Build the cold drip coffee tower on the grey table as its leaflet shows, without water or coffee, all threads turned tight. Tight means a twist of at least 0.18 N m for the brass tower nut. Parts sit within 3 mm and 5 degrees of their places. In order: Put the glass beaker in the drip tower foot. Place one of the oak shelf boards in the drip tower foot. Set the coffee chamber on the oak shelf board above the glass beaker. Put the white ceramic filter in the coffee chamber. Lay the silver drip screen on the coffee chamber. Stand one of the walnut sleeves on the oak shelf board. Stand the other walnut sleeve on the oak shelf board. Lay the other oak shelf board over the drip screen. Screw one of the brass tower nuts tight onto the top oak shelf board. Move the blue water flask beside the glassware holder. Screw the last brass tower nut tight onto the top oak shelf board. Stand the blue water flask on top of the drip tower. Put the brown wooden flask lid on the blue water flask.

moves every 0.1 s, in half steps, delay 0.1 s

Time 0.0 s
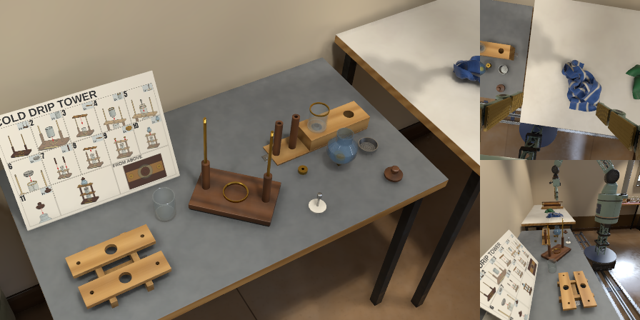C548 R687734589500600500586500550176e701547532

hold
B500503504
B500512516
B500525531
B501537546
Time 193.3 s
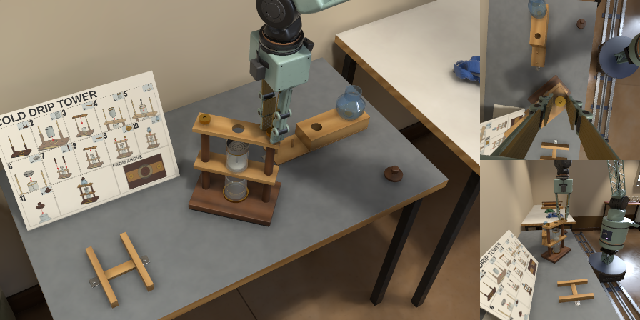C548 R524744499500600500553500415035e606594445

R500500500500418500500
R500500500500418500500
R500500500500418500500
R500500500500418500500
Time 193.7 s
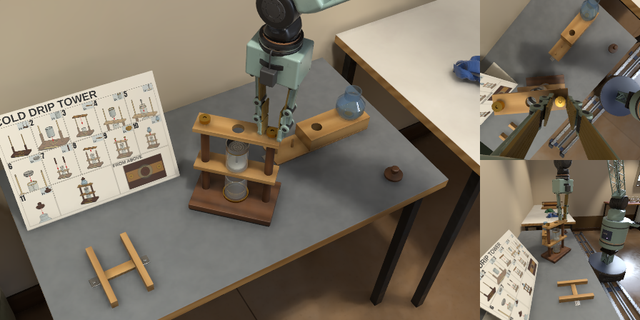C548 R524744499500600500592500462035e606594445

R500500500500418500500
R500500500500418500500
R500500500500418500500
R500500500500418500500
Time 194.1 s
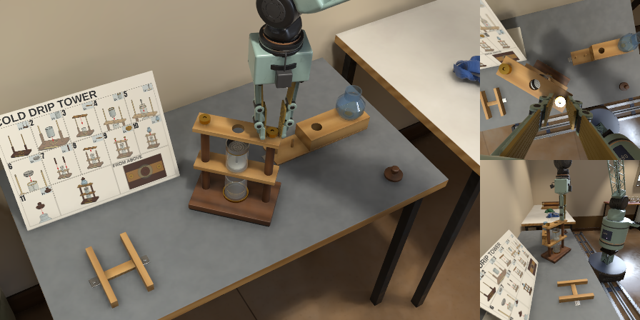C548 R524744499500600500597500523035e606594445

R500500500500418500500
R500500500500418500500
R500500500500418500500
R500500500500418500500
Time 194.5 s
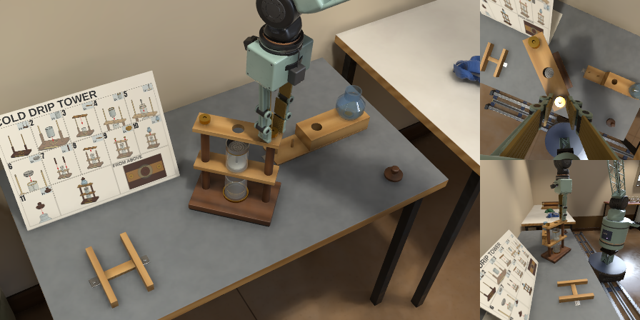C548 R524744499500600500566500575035e606594445

R500500500500416500500
R500500500500418500500
R500500500500418500500
R500500500500418500500
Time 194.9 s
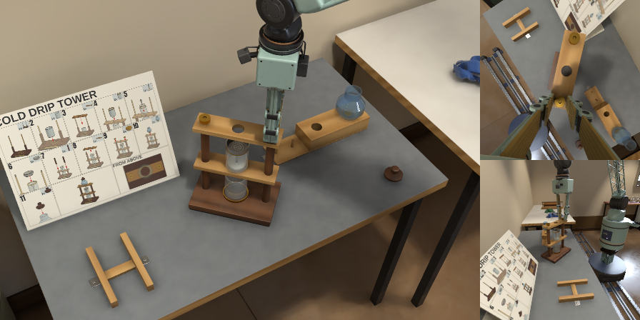C548 R524744499500600500509500600035e606594445

R500500500500418500500
R500500500500418500500
R500500500500418500500
R500500500501418502500
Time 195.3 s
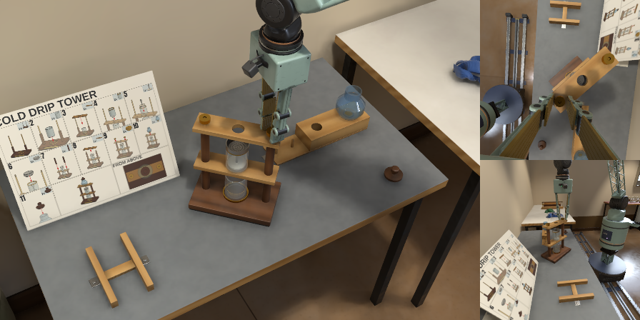C548 R524744499500600500449500586035e606594446

R500500500501418502500
R500500500500418500500
R500500500500418500500
R500500500500418500500
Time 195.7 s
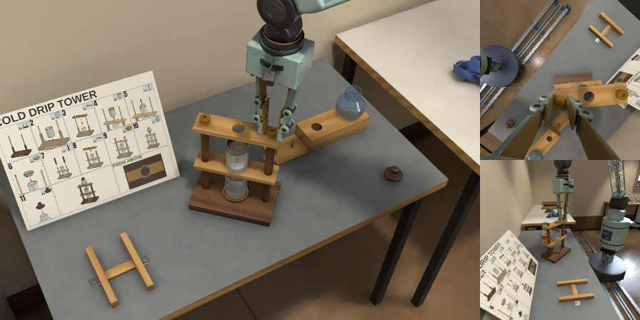C548 R524744499500600500408500540035e606594445

R501498502502418499500
R500500500502418499500
R500500500500424500500
R500500500500452500500
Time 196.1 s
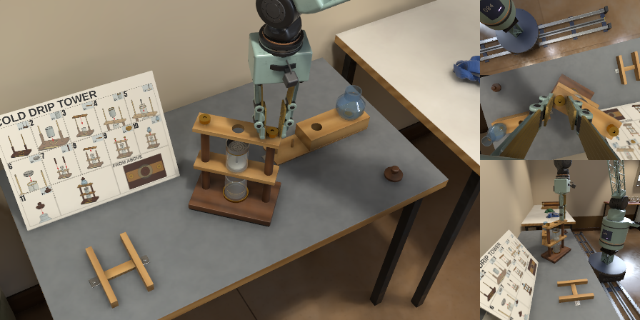C548 R524744499500600500402500479035e606594445

hold
hold
R500500500500502500484
hold
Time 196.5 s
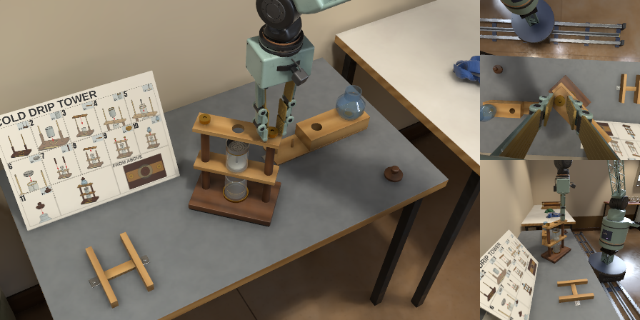C548 R524744499500600500409500459035e606594445

hold
hold
hold
hold
